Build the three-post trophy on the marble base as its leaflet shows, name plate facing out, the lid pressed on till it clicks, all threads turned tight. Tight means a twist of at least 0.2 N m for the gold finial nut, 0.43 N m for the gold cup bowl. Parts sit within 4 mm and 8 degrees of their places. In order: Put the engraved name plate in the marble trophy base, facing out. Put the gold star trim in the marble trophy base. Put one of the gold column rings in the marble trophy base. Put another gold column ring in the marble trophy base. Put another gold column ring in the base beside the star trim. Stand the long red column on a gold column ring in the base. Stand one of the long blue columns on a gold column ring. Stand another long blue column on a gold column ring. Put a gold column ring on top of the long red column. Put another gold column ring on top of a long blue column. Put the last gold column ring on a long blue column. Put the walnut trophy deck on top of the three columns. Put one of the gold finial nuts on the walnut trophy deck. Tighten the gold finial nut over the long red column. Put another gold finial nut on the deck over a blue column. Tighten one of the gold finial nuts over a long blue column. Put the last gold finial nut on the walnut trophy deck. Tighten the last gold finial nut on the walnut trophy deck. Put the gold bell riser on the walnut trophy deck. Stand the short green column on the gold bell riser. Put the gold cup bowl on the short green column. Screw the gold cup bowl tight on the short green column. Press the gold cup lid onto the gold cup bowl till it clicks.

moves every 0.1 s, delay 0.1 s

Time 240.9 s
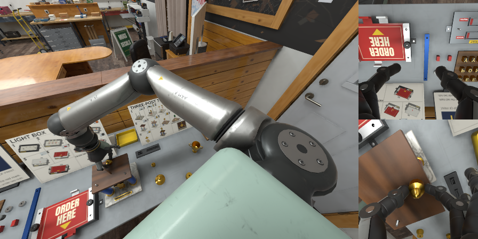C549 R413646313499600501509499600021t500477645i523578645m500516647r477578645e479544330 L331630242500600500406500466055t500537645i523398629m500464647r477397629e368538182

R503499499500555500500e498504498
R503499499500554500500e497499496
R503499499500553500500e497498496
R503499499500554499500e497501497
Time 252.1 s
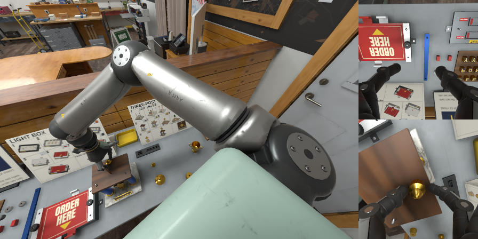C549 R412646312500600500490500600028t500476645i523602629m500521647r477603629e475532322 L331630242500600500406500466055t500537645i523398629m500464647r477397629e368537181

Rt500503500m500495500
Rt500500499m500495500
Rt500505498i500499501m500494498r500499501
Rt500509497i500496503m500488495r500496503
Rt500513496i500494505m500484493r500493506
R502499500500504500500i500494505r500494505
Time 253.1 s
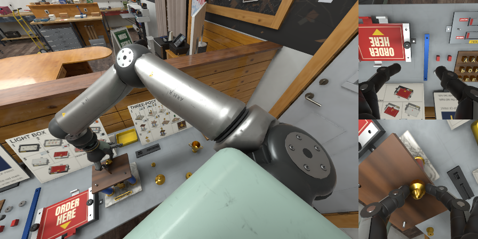C549 R412646312500600500533500595021t500479645i523593636m500517646r477593637e477536326 L331630242500600500406500466055t500537644i523398629m500464647r477397629e368537182

R502499500500554500500i500493504
R502499500500553500500i500493504
R502499500500553500500i500493504
R502499499500553499500i500493504
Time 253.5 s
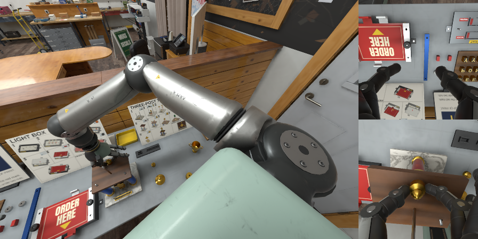C549 R413646312499600500591501541021t500479645i523585641m500517646r477586642e478544329 L331630242500600500406500466055t500537644i523398629m500464647r477397629e368537182

R502499500500552499500i500494503
R502499500500549500500e500505501
R503499500500531500500
hold
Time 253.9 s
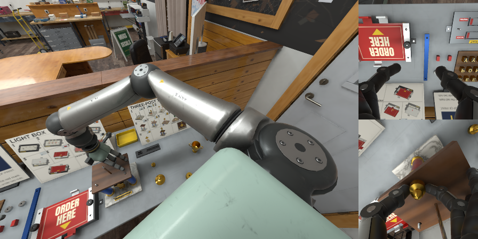C549 R413646312500600500597500475021t500479645i523579645m500517646r477586642e479547330 L331630242500600500406500466055t500537644i523398629m500464647r477397629e368537182

hold
hold
R503499500500495500500t500506498m500492497r500501499
R503499500500487500500t500499500m500499500r500501500
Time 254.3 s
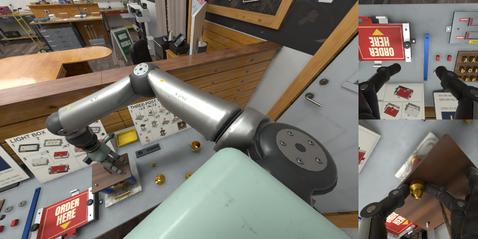C549 R413646312500600500594500466021t500479645i523578645m500517646r477586642e479547330 L331630242500600500406500466055t500537644i523398629m500464647r477397629e368537182

R503499500500471500500m500501500
R502499500500456501500r500502499
R501499499500450501500t500500499m500501500
R502499499500449501500t500499500i500502499m500502500r500501499
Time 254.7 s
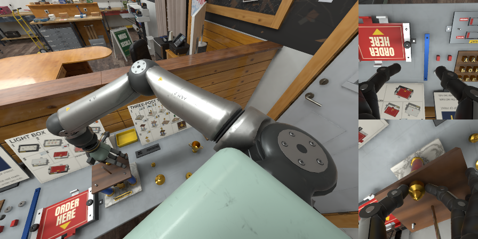C549 R413646312500600500600500505025t500476645i523578645m500519647r477586642e478544329 L331630242500600500406500466055t500537644i523398629m500464647r477397629e368537181

R502499500500449501500t500498500m500503500
R502499500500449500500t500497500m500503500e494484489
R501499500500450500500
R501499500500450501500t500499500i500507497m500502500r500505497e496493493
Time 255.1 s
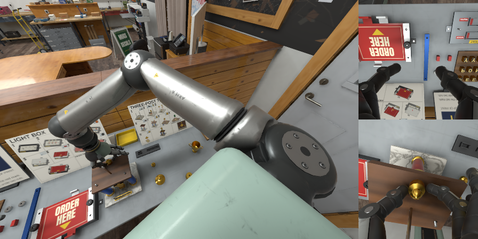C549 R413646312500600500567500574029t500475645i523580644m500521647r477586641e477537326 L331630242500600500406500466055t500537645i523398629m500464647r477397629e368537181

R501499500500450501500t500501500i500513492r500509494
R501499501500454501500i500515491r500512491
R502499500500471501500i500513491
R502499499500490500500i500511492r500508494
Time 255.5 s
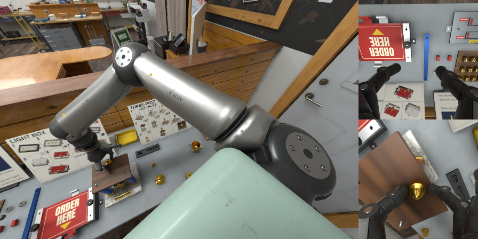C549 R412646312500600500499500600031t500474645i523591638m500523647r477594636e475532323 L331630242500600500406500466055t500537644i523398629m500464647r477397629e368537181

hold
Ri500504496r500503497
Rt500502500i500502498m500498500
Rt500505500m500495500
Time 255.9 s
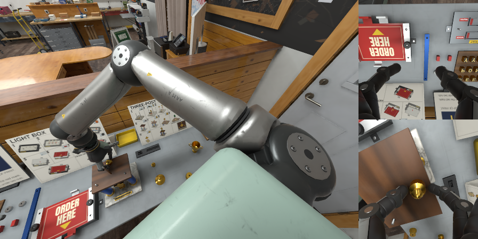C549 R412646312500600500490500599031t500475645i523601631m500523647r477600631e475532322 L331630242500600500406500466055t500537644i523398629m500464647r477397629e368537182

Rt500505500
Rt500505500m500495500
Rt500501500m500499500
Rt500505498i500499501m500493497r500503497
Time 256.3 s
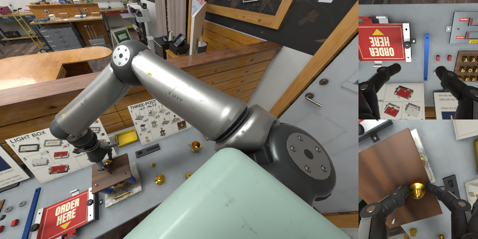C549 R412646312500600500490500599024t500478645i523602630m500519647r477598633e475532322 L331630242500600500406500466055t500537644i523398629m500464647r477397629e368537182

Rt500509497i500494505m500487495r500501500
Rt500512496m500483494r500497502
R502499500500504500500t500511496i500494505r500495504
R502499500500523500500t500512496i500494505r500494505
R502499500500542500500i500493505r500493505
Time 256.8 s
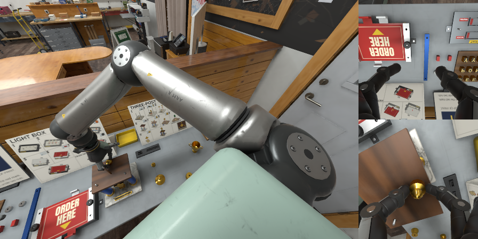C549 R412646312500600500505500600022t500478645i523596635m500518646r477594636e476533323 L331630242500600500406500466055t500537644i523398629m500464647r477397629e368537182

R502499500500551500500i500493505
R502499500500553500500
R502499500500553500500i500494503r500496502
R502499500500553499500r500496502
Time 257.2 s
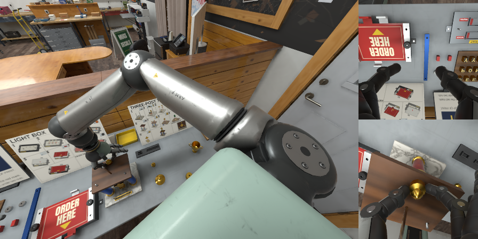C549 R412646312499600500567501574021t500478645i523589640m500517646r477589640e477538327 L331630242500600500406500466055t500537644i523398629m500464647r477397629e368537182

R502499500500553499500i500496502r500495503
R502499500500553500500i500494503r500495503
R502499500500552500500
R502499500500549500500e499506500
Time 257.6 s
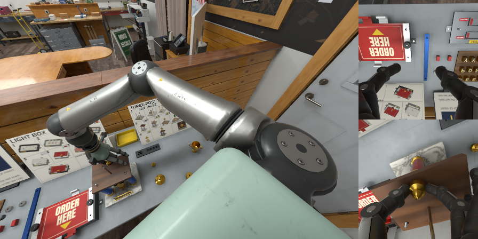C549 R413646312500600500600500502021t500479645i523583643m500518646r477583643e479545330 L331630242500600500406500466055t500537644i523398629m500464647r477397629e368537182

R503499500500530500500i500496502m500484494r500499500
R503499500500510500500
hold
Rt500511496r500498501
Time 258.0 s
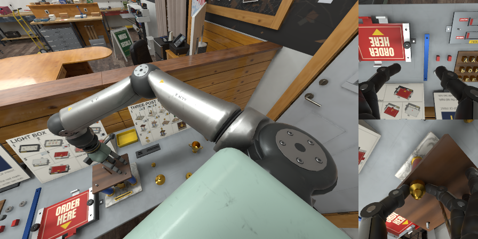C549 R413647312499600500594500465021t500479645i523578645m500518646r477581644e479548330 L331631242500600500406500466055t500537644i523398629m500464647r477397629e368538182

Rt500508497m500488496r500498501
R502499501500495500500t500503499m500496499r500499500
R502499501500487500500t500499500i500501500m500501500r500501499
R502499500500471500500
R502499500500456500500t500499500m500501500
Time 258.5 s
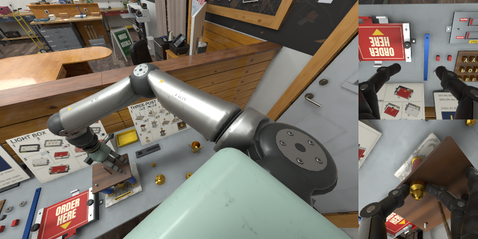C549 R412647312500600500596500474023t500478645i523578645m500518647r477580644e479547330 L331631242500600500406500466055t500537645i523398629m500464647r477397629e368538182

R502499499500449501500t500499500i500499500m500501500r500501500
R502499499500450501500t500497500i500499500m500503500e495484491
R502499499500450501500
R502498500500449501500
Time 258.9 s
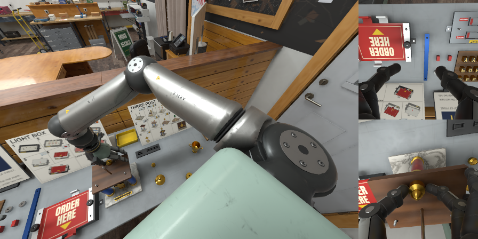C549 R413647312500600500590500543027t500476645i523578645m500520647r477582643e477541327 L331631242500600500406500466055t500537645i523398629m500464647r477397629e368538181

R501499500500450501500i500506497m500502500r500504498e495493492
R501499501500450501500t500501500i500514492r500513492
R501499501500449501500i500517490r500513492e497499496
R501499500500453500500i500513491r500513491
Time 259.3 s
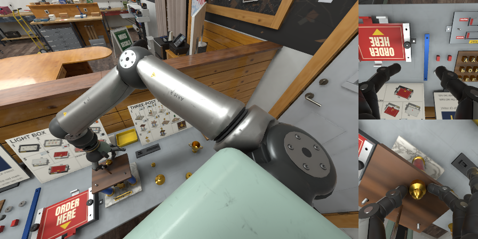C549 R412646312500600500534500594031t500474645i523583643m500523647r477586642e476535325 L331630242500600500406500466055t500537645i523398629m500464647r477397629e368537182

R502500500500470500500i500512491r500510492
Ri500508493r500508494
hold
Ri500503498
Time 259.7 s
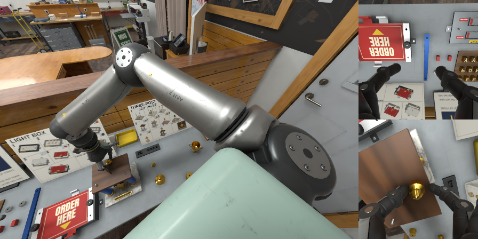C549 R412646312500600500489500599031t500475645i523599632m500523647r477600632e476533323 L331630242500600500406500466055t500537644i523398629m500464647r477397629e368537182

Rt500503500i500502498m500498500r500501499
Rt500506500m500494500
Rt500501500
Rm500494500
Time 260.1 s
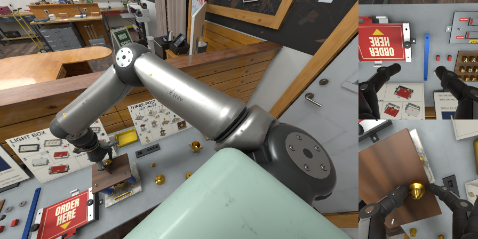C549 R412646312500600500490500599026t500476646i523600632m500520647r477602629e476533323 L331630242500600500406500466055t500537644i523398629m500464647r477397629e368537182

R502499500t500503499m500498499
Rt500508498i500503498m500492497r500498502
Rt500512496i500499500m500487494r500494505
Rt500514496i500496503m500484494
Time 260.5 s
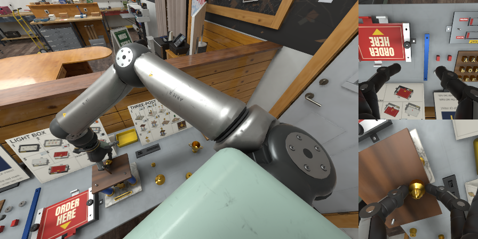C549 R412646312500600500490500599023t500477645i523599632m500518647r477602630e476533323 L331630242500600500406500466055t500537644i523398629m500464647r477397629e368537182

R502499500500503500500t500513496i500494505r500494505
R502499500500522500500i500494505r500494505
R501499499500543500500i500493505r500493505
R502499499500551500500r500493505
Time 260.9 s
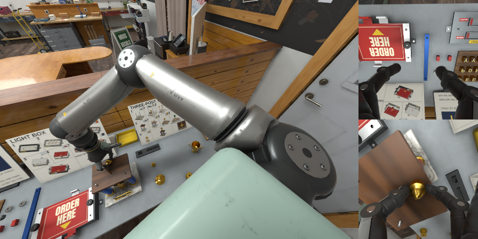C549 R412646312500600500513500599022t500478645i523593637m500517646r477595636e476535325 L331630242500600500406500466055t500537644i523398629m500464647r477397629e368538182

R502499500500553500500
R502499500500553500500i500496502m500484494r500495503
R502499500500554499500i500496502
R502499500500553499500i500495503r500496502
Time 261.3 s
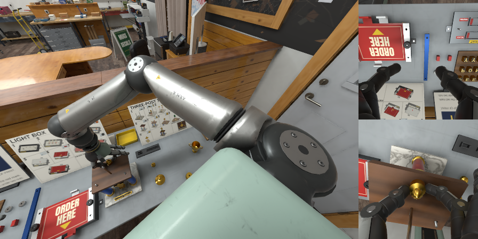C549 R413646312499600500581501559022t500478645i523587641m500518646r477588641e478542328 L331630242500600500406500466055t500537644i523398629m500464647r477397629e368537182

R502499500500553500500i500495503r500496502
R502499500500553500500e500508501
R502499500500550500500i500498501r500496502e498501498
R502498500500530500500
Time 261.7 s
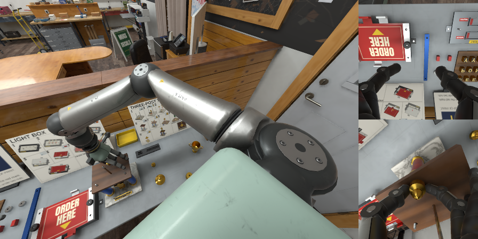C549 R412646312499600500599501483022t500478645i523582644m500518646r477583643e479547330 L331630242500600500406500466055t500537644i523398629m500464647r477397629e368537182

R502499500500510500500
Ri500499500r500497501
hold
Rt500509497m500488495
R503498500500495500500t500503499i500501500m500496499r500501500
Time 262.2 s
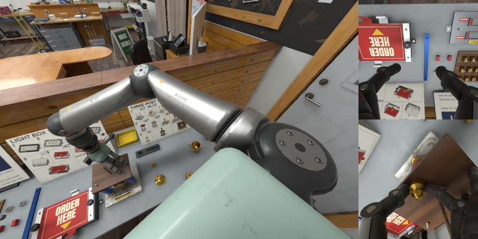C549 R412647312499600500594500466022t500478645i523581644m500518646r477579645e479548330 L331631242500600500406500466055t500537644i523398629m500464647r477397629e368538182

R503498500500487500500t500499500m500501500r500502499
R502499500500471500500
R502499500500456500500t500499500m500501500
R502499500500450501500m500501500
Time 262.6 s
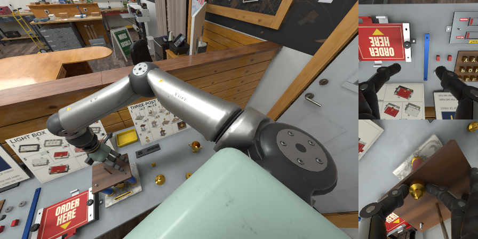C549 R413647312500600500600500496025t500477645i523582644m500519647r477580644e478544329 L331631242500600500406500466055t500537644i523398629m500464647r477397629e368538181

R502499500500449501500t500497500m500503500
R502499500500448501500
R501499500500449501500
R501499500500449500500t500500499i500508495m500502500r500508496
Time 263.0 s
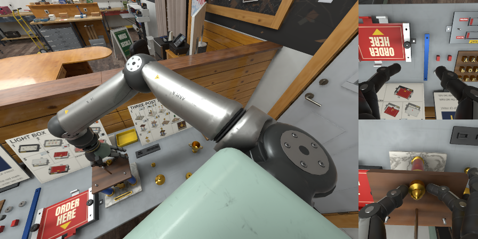C549 R413646312500600500574500567030t500474645i523582644m500522647r477581644e477538326 L331631242500600500406500466055t500537645i523398629m500464647r477397629e368538182

R501499500501449500500i500511493r500515491e495492491
R501499500500450501500t500501500i500512492r500516490
R501499500500452501500i500512492r500513491
R502499500500471500500i500511492r500509493
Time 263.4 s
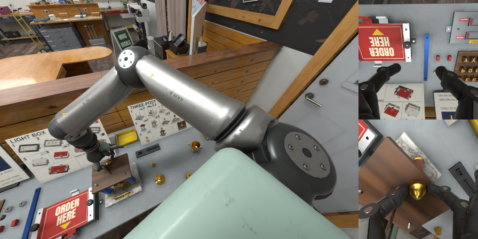C549 R412646312500600500515500599031t500475645i523591638m500523647r477593637e476534324 L331630242500600500406500466055t500537645i523398629m500464647r477397629e368537182

hold
Ri500504496
Ri500502498r500502498
Rt500502500m500498500
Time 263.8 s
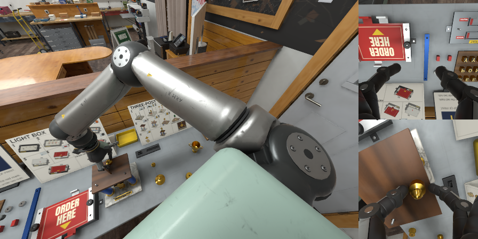C549 R412646312500600500489500599031t500475645i523600631m500523647r477601631e475532322 L331630242500600500406500466055t500537645i523398629m500464647r477397629e368537182

Rt500506500m500495500
Rm500495500
Rt500501500m500495500
Rm500498500
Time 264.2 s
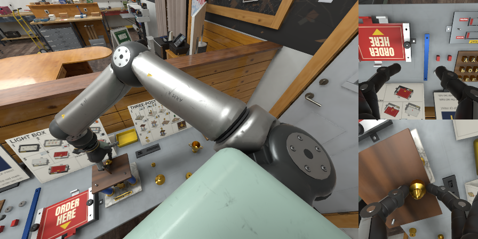C549 R412646312500600500489500599025t500477646i523600632m500519647r477600631e475532322 L331630242500600500406500466055t500537645i523398629m500464647r477397629e368537182

Rt500506498i500502498m500493498r500501499
Rt500511496i500499501m500488495r500499501
Rt500514495i500495504m500484493r500495504
R502499500500503500500i500493505r500493505
R502499500500522500500i500493505m500485494r500493506
R502499500500542500500i500493505r500493505
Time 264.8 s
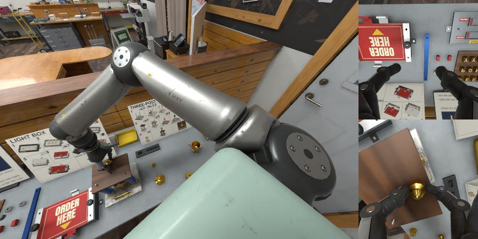C549 R412646312500600500496500600021t500478645i523594636m500517646r477594636e475534323 L331630242500600500406500466055t500537644i523398629m500464647r477397629e368537182

R502498500500551500500t500512496i500493504r500493504
R502499499500553500500i500493504r500494504
R502499499500553500500i500494503r500495503
R503498499500553500500i500494503r500494503
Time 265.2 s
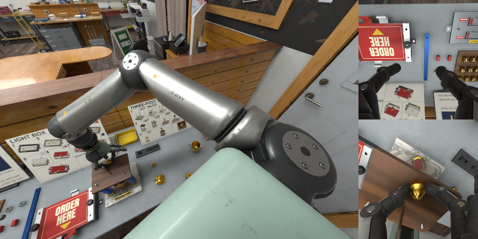C549 R412647312500600500559500581021t500479645i523587641m500517646r477587641e477539327 L331630242500600500406500466055t500537645i523398629m500464647r477397629e368537182

R503499499500553500500i500494503r500496502
R502499499500553499500i500494503r500497501
R502498499500553499500r500497501
R502498499500550500500e499504500
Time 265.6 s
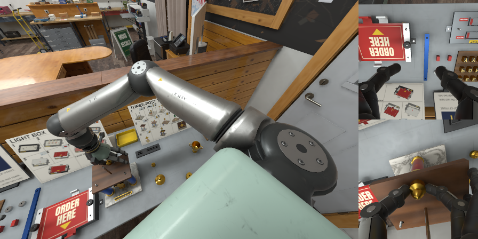C549 R413646312500600500600500503021t500479645i523579644m500517646r477582643e479548330 L331630242500600500406500466055t500537644i523398629m500464647r477397629e368537181

R502499500500530500500r500496502
R503499500500510500500
hold
R502499500500500500500
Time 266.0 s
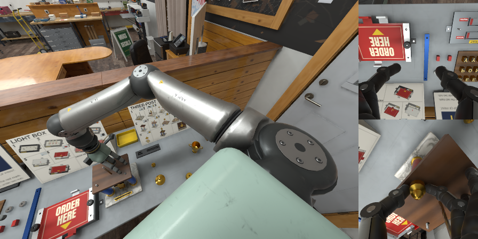C549 R413647312500600500594500466021t500479645i523578645m500517646r477578645e479548330 L331631242500600500406500466055t500537645i523398629m500464647r477397629e368538182

hold
hold
R503498500500495500500t500509497m500489496
R503498500500487500500t500503499m500496499
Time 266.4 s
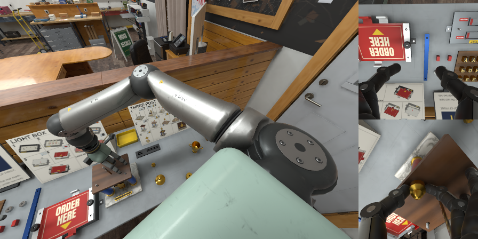C549 R413647312500600500594500466021t500479645i523578645m500517646r477577645e479548330 L331631242500600500406500466055t500537644i523398629m500464647r477397629e368538182

R502499500500472501500t500499500m500501500
R502499500500457501500
R502499500500449501500t500499500m500501500
R502499500500448500500
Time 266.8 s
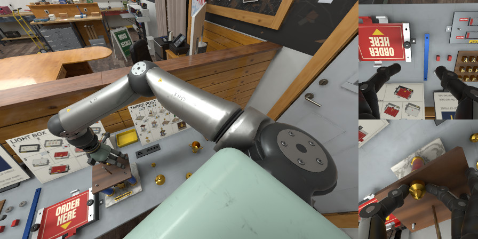C549 R413647312500600500600500506025t500477645i523578645m500519647r477577645e478545329 L331631242500600500406500466055t500537644i523398629m500464647r477397629e368538182

R502499500500449500500t500498500m500502500e494484489
R501499500500449501500t500498500
R501498500500448501500e496490492
R502498500500450501500i500507497m500502500r500507496e496496494
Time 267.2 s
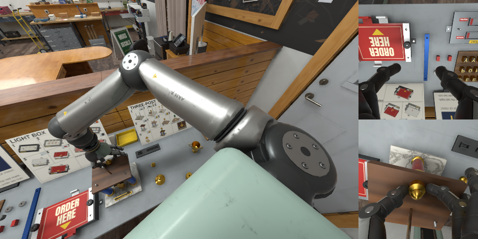C549 R412646312500600500558500581028t500475645i523578645m500521647r477577645e476536325 L331630242500600500406500466055t500537644i523398629m500464647r477397629e368537182

R502499501500450501500t500501500i500514492m500502500r500514492e498499497
R501500500500453501500t500501500i500515491r500514492
R501500499500471500500i500513491r500513492
R502499499500490500500i500512491m500501500r500511492
